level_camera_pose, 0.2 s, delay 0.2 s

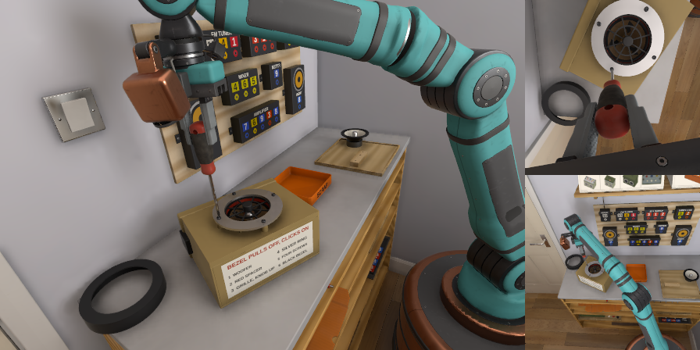R -126 157 470, 0 100 0, 96 0 -28, 30. Camera 1301, -5 46 89, 99 10 0
R469539368500600500596500472030

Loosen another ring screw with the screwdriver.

R468539368500600500522500402021
